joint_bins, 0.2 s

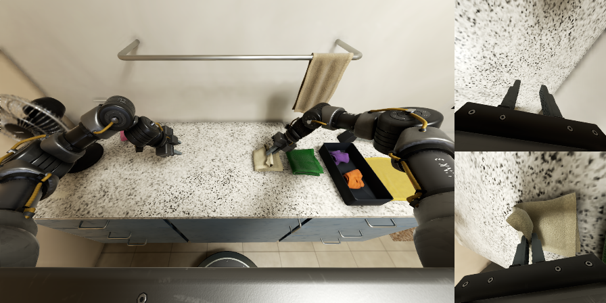R joints 84 32 -111 66 -44 30 -49, 618 -216 319, -2 54 -84, 3 -84 -54, 7. L joints 65 41 -59 112 -84 -31 63, 568 216 417, 44 -23 -87, 90 12 43, 40. Torso joints 813. Base. Head 0 50. Camera 127 0 917, 64 0 -77, 0 -100 0

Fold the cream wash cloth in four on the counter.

119 131 129 115 137 144 118 12 128 128 128 128 128 128 128 92 128 128 128 128 128 128
